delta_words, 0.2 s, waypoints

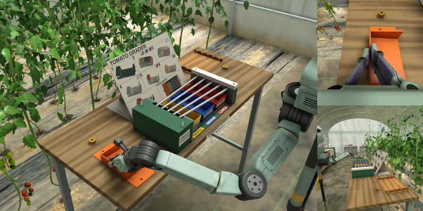R -168 915 878, -54 69 49, 67 0 74, 3. Base. Camera 957, 0 59 81, 100 0 0

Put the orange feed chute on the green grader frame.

R right 2 up 25 away 2 tipaway 0 close 3 B500500500
